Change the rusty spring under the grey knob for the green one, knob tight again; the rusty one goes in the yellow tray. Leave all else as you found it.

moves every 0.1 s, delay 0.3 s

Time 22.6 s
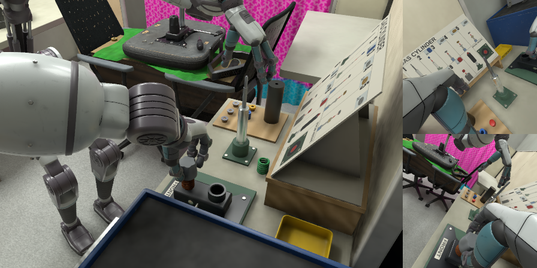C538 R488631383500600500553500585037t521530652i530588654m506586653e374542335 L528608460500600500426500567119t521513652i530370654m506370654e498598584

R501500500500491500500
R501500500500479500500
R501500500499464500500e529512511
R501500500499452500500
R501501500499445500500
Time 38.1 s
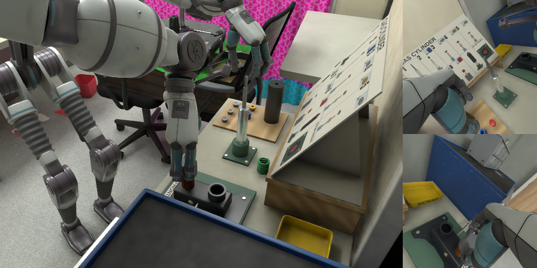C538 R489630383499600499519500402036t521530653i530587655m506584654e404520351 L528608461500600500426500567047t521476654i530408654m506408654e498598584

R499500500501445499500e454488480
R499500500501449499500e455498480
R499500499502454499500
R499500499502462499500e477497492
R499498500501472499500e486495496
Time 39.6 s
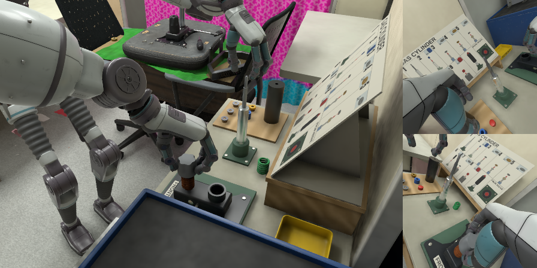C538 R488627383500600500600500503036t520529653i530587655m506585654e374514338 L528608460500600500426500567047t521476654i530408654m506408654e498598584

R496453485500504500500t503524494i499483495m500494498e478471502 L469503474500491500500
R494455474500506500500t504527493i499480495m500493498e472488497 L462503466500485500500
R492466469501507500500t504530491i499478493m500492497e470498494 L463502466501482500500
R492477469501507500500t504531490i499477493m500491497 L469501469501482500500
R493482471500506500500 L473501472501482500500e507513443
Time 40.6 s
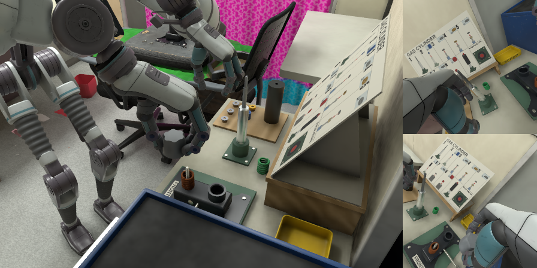C538 R484597364500600501599500487036t520530653i531587655m505585654e354503336 L503610437501600499405501532047t522476654i530408654m506408654e508606545

R496494484500503500500 L490500485500491501500e524449478
R496494484500503500500 L490500485500491501500e520451474
R496495482500504500500t504529492i499479494m501493498 L490500482500490501500e518451468
R495496479500504500500t503522495i499483496m501495499 L491501479500489501500e514452461
R494496476499504500500 L490500476500488501500e510454457
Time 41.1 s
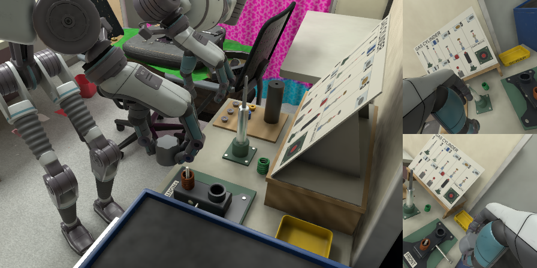C538 R481594355500600500598500481036t521530653i531587655m505585654e349503336 L498611429500600500401501515047t522476654i530408654m506408654e523578534

R494497476499505500500t503522495 L490500476500487500500e505459455
R493496473500505499500e486513495 L490500471500485500500e500461449
R491497461500507499500t504525493i498482495e482519493 L490501458500479501500e493458433
R487499448500509500500t504528492i498479494m500493498e482515495 L490502445500473501500e485460420
R487500444500509500500t504531490i499477493m500492497e485508498 L491504438501471500500e477469418
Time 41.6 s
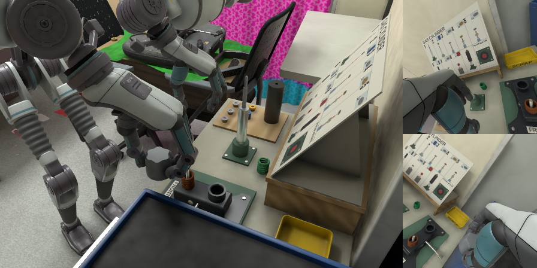C538 R479592345500600500597500474036t521529653i531587655m506585654e344505335 L493611419500600500400500495047t522476654i530408654m506408654e527555511

R487501449500507500500e487507498 L493511442501474500500e473475427
R491499462e491505499 L495523452500482500500e473476441
R494499476 L497533466499490500500e477481456
R497499489499501500500 L499534482499496500500e484487472
L501526494e492491487
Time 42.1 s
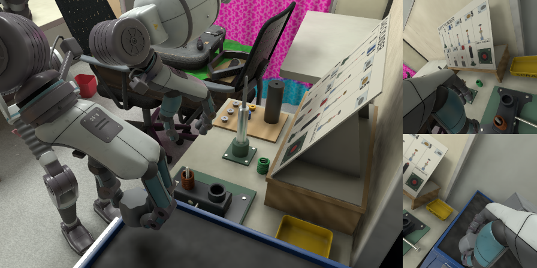C538 R472592319500600501592500461036t521530653i530587655m505585654e336510333 L489615390500600501413500451047t522476654i530408654m506408654e515539472

L501514501e498496497
hold
hold
hold
L500512502
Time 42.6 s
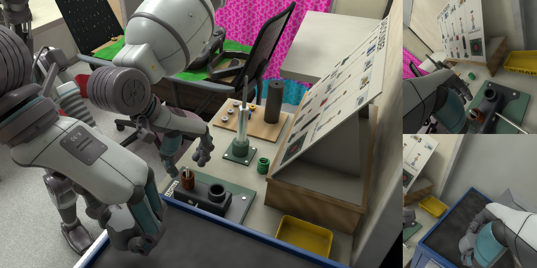C538 R471592315500600500592500460036t521530653i530587655m505585654e336511333 L489628384500600500416500445047t522476654i530408654m506408654e511535465

L500524503t500497500i500501500m500501500
L501528503
L501522501t500493499i500504500m500502500e498511497
L500513500t500499499i500502500m500502500
Lt500496499i500502500
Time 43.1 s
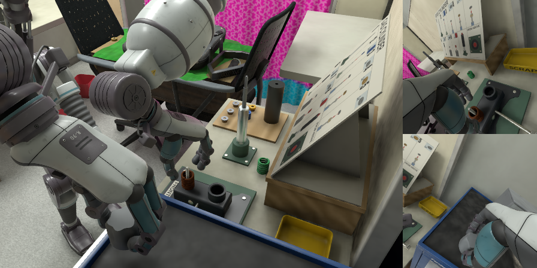C538 R471592315500600500592500460036t521530653i530587655m505585654e336511333 L489635385499600500416500446045t522474654i530409654m506409654e511540465

Lt500503500i500499500
Lt500501500i500501500m500501500
Lt500498500i500504500m500504500
Lt500493500i500508500m500508500
Lt500490500i500510500m500510500
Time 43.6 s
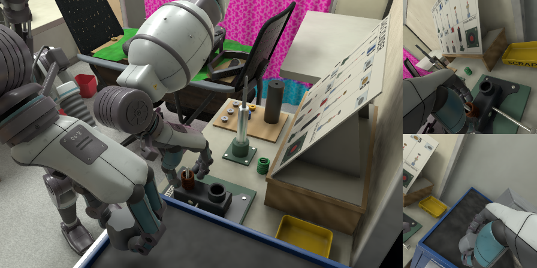C538 R471591315500600500592500460036t521530653i530587655m505585654e336511333 L489639385500600500416500446041t522472653i530411654m506411654e510541464

Lt500490500i500510500m500510500
Lt500499500i500501500m500500499
Lt501493498i500505498m500499499
Lt502485495i500509496m500500498
Lm500503499
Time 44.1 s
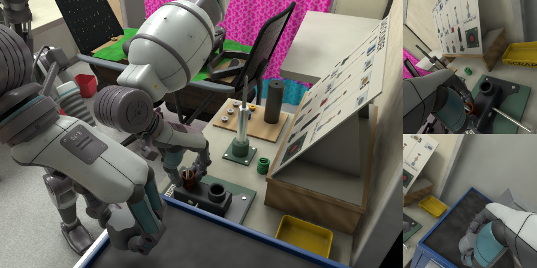C538 R471591315500600500592500460036t521530653i530587655m505585654e336511333 L489639385500600500416500446025t521466654i530419655m506421654e511541464

Lt502484496i500512497m500505499
Li499513497
hold
hold
L500491500t503484496
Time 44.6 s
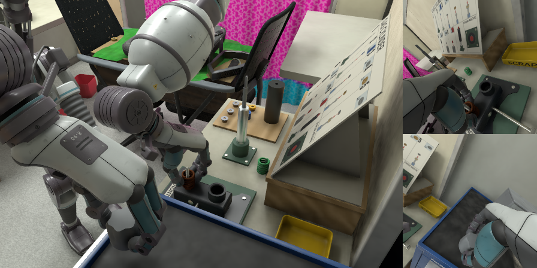C538 R471591315500600500592500460036t521530653i530587655m505585654e336511333 L489639385500600500416500446023t521463652i530419654m506421653e510541464

L500480500
L500467500e503480505
L501460499e499465501
L510460492500504500500e496458499
R500499500 L522466484500509500500e497464502
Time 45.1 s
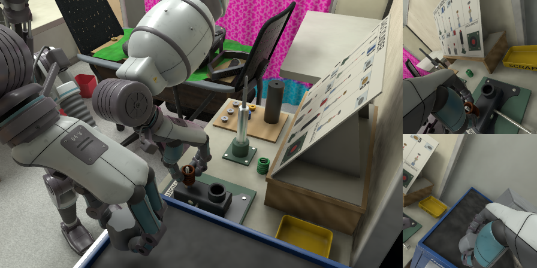C538 R471592315500600500592500460036t521530653i530587655m505585654e336511333 L489629385500600500416499446023t521463653i530419655m506421653e511537465

L534481476501515500500e500481505
L543493470500520500500e502491506
L547500468500523500500e505505507
L547502468499524500500e507510509
L547499468498524499500e506506509
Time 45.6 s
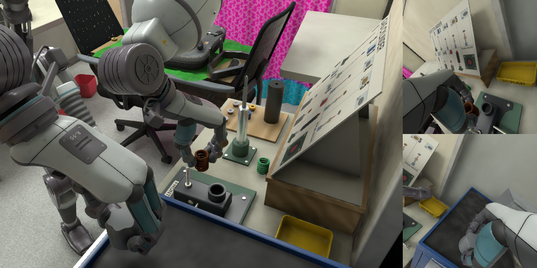C538 R471591315500600500592500460036t521530653i530587655m505585654e336511333 L502617375499600501407500464023t521463653i530419655m506421653e510522466

L547500469498524499500e504503506
L547502468499525499500e503506504
L546505468498525499500e503510502
L544513469498524500500e503519502
L542522471498523500500e501524498
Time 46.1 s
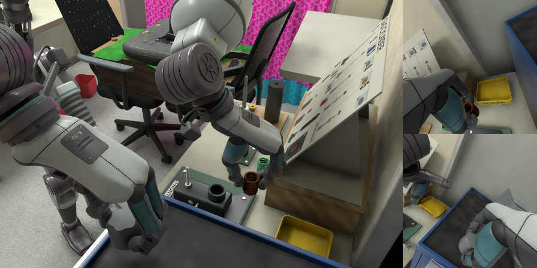C538 R471591315500600500592500460036t521530653i530587655m505585654e336511333 L527618358499600502400499507023t521463653i530419655m506421653e512526469

L534534477498519499500e499530495
L524542484498515499500e498532493
L513538491498509499500e498527495
Rt502530491i498476492m502492497 L506528496e498519496
L501515499e499510498
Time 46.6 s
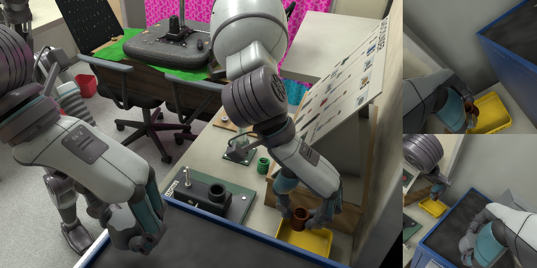C538 R471592315500600500592500460036t521530653i530587655m505585654e336511333 L547633345500600502410499544023t521463653i530419655m506421653e512539466

L499507500499500500500e499503499
hold
hold
hold
hold
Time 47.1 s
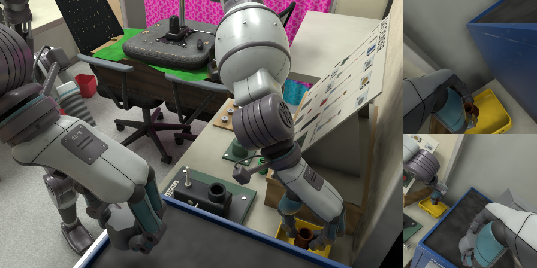C538 R471591315500600500592500460036t521529653i529587654m506585654e336511333 L547638344500600500411500545023t521463653i530419655m506421653e511543464

L500506500
L500514500
L499521500
L500522500
L500520500
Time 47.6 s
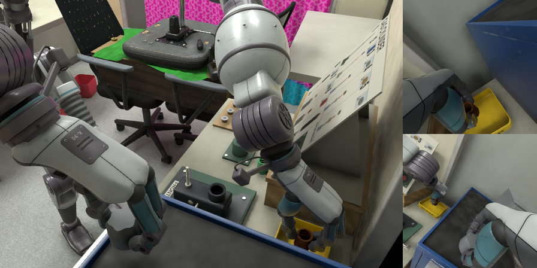C538 R471591315500600500592500460036t521529653i529587654m506585654e336511333 L547641344500600500411500545023t521463653i530419655m506421653e510545464

L500515500t503488497i500510497m500503499
L499508500t501496499i500503499m500501500
L500502500t500501500i500499500m500499500
hold
Rt503531491i500477493m501493498 Lt500501500i500499500m500499500
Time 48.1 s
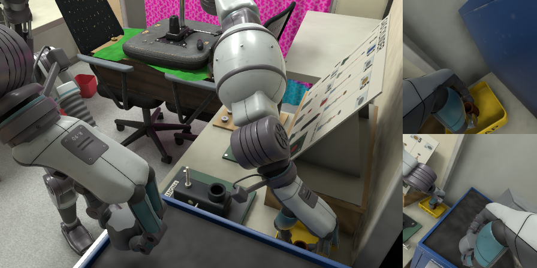C538 R471592315500600500592500460036t521529653i529587654m506585654e336511333 L547650344500600500411500545024t522464653i530419655m506421654e509551463

Li500499500m500498500
Lt500503500i500497500m500496500
Lt500507500i500493500m500492500
Lt500508500
Lt500505500i500496500m500495501
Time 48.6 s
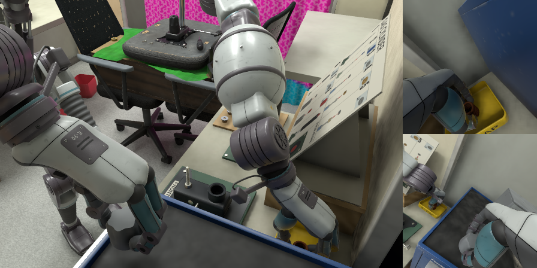C538 R471592315500600500592500460036t521530653i530587655m507585654e336511333 L547650344500600500411500545030t521467653i530416655m506418654e509551463

hold
Lm500498501
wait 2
L500489500e502491502
L500477500e504484504
L500461501500502500500e507474508
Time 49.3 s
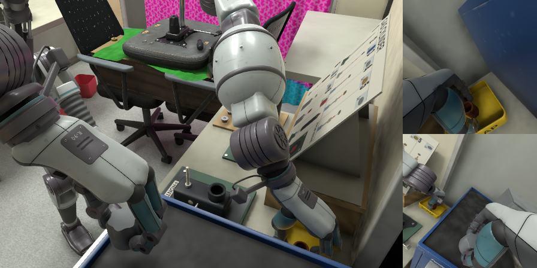C538 R471592315500600500592500460036t521530653i530587655m507585654e336511333 L547650344500600500411500545042t521473653i530411655m506411655e509551463

L497452504501505500500t500502501i500498500m500498500e509468514
L493444511502513499500e515463526
L485447519503523499500t500502500m500498500e519462537
L477460531504533498500e523468551
L471474541504539497500e523474559
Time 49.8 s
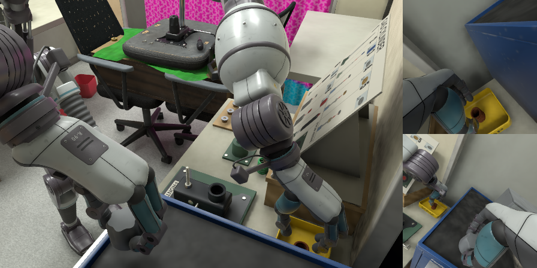C538 R471591315500600500592500460036t521530653i530587655m507585654e336511333 L546633345501600500413501550044t521474653i530410655m506410655e514537469

L469489550503542496500e522484565
L472495553502542496500e518488564
L481501553502538497500e513490558
Re501500500 L491501549502534498500e508491551
Re500500500 L498501545501531498500e506497547
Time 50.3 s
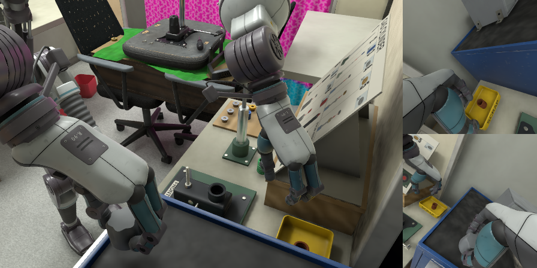C538 R471592315500600500592500460036t521530653i530587655m507585654e336511333 L532617367512599503468501595047t521476653i530409655m506408655e524525499

L504501541500528498500e506509546
L508503539500526498500e506526547
L511504538500526498500e505542545
L512510538500527497500e502552544
L514517539499529497500e499556538
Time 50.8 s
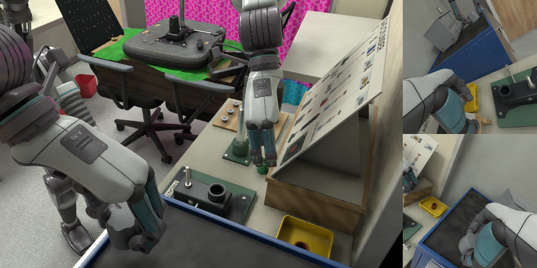C538 R471592315500600500592500460036t521530653i530587655m507585654e336511333 L531617390518598495522501598047t521476653i530409655m506408655e528527525

L514525537499528498500e497547528
L511539530499525498500
L508547521499520498500
L504545511500512500500
L502531504500504500500e498515497
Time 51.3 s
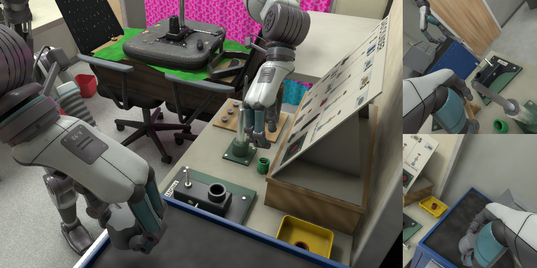C538 R471591315500600500592500460036t521530653i530587655m507585654e336511333 L538627408519597484565500576047t521476653i530409655m506408655e528551542

L500515500e500503496
Rt504531491m500493498 L500504500
hold
hold
L499511498
